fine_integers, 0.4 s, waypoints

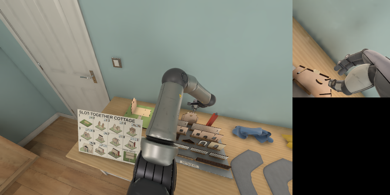R -131 -647 191, 0 0 -100, 0 -100 0, 18, tips 12 24 105, 20 54 105, 6 55 105, -9 34 55. Base. Head -75 40. Camera 71 -85 713, 20 -74 -64, -96 -27 0
-13083,-64735,19060,-31385,-31,-22,1787,1243,2404,10477,1975,5435,10528,563,5466,10501,-858,3418,5513,0,0,0,-13008,6983

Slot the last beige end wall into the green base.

-13124,-64879,15710,-31472,96,-35,1830,1210,2359,10480,1977,5429,10530,517,5522,10504,-861,3417,5522,10,5,0,-12989,6986
